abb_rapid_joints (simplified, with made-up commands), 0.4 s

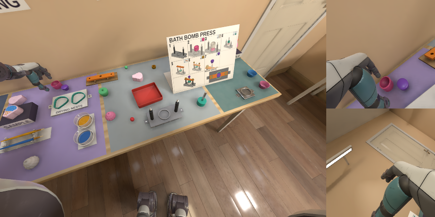R joints 40 51 45 133 73 -62 91, 528 -435 654, 63 78 5, 76 -62 20, 119, tips 21 -14 152, 30 130 154, 6 130 155. L joints 14 59 20 98 49 -60 16, 628 704 75, 9 3 -100, -95 -29 -10, 43, tips 22 -15 153, 22 -101 155, 9 -54 93. Torso joints 467. Base. Head 4 59. Camera 191 5 591, 52 4 -85, 8 -100 0
T_ROB_R: MoveAbsJ [39.5,51.1,44.6,133.2,72.7,-61.9,91.2], v10, fine, tool0;
T_ROB_R: g_MoveTo 119.0;
T_ROB_R: Set_thumb [21.3,-13.6,151.9];
T_ROB_R: Set_index [30.0,129.6,153.6];
T_ROB_R: Set_middle [5.7,130.2,154.5];
T_ROB_L: MoveAbsJ [14.5,59.2,20.0,98.2,49.5,-60.3,16.0], v10, fine, tool0;
T_ROB_L: g_MoveTo 42.6;
T_ROB_L: Set_thumb [21.6,-14.8,153.4];
T_ROB_L: Set_index [21.6,-101.1,154.7];
T_ROB_L: Set_middle [8.7,-54.4,93.2];
Set_torso [467.1];
Set_base [0.0,0.0,0.0];
Set_head [4.5,58.7];

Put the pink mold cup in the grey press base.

T_ROB_L: MoveAbsJ [14.6,63.4,17.4,94.9,61.9,-55.8,-4.2], v50, fine, tool0;
T_ROB_L: g_MoveTo 42.8;
T_ROB_L: Set_thumb [21.6,-15.6,153.4];
T_ROB_L: Set_index [21.8,-101.6,154.6];
T_ROB_L: Set_middle [8.7,-54.4,93.3];
Set_base [-0.2,-0.1,0.0];
